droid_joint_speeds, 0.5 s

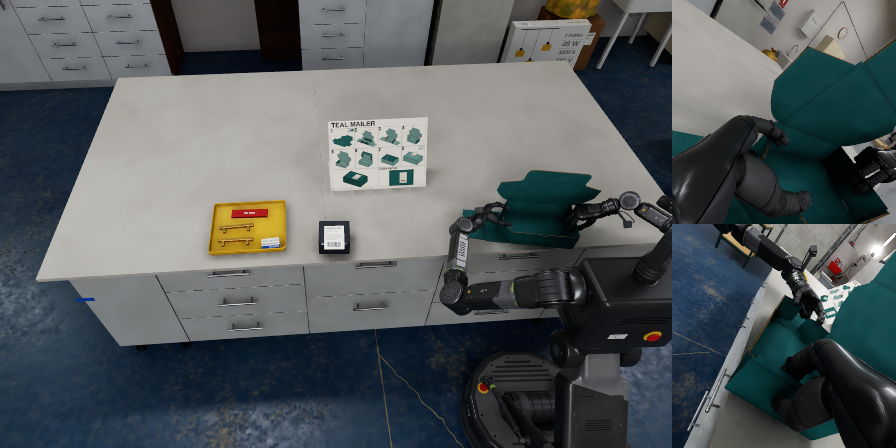R joints 59 45 -60 97 -79 58 133, 464 -102 52, 4 22 -97, 13 97 22, 5, tips 15 34 123, 26 54 125, 6 54 125, -10 42 57, -21 40 52. L joints 26 39 -22 87 114 -47 8, 511 152 76, -13 -96 -24, -99 14 -2, 68, tips 22 -8 125, 25 -88 126, 14 -93 125, -10 -40 65, -22 -39 58. Torso joints 274. Base. Camera -691 864 1466, 65 -2 -76, -3 -100 0

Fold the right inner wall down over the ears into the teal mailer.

[0.00, 0.00, 0.00, -0.01, 0.00, 0.00, -0.01, 0.89, -0.007, -0.071, 0.030, 0.012, 0.044, 0.019, 0.002, 0.043, 0.021, 0.003, 0.000, 0.003, -0.001, 0.000, 0.003, 0.01, 0.00, 0.00, -0.01, 0.00, 0.00, 0.00, 0.29, 0.000, 0.000, 0.000, 0.000, 0.000, 0.000, 0.000, 0.000, 0.000, 0.000, 0.000, 0.000, 0.000, 0.000, 0.000, -0.001, 0.000, 0.000, 0.000]
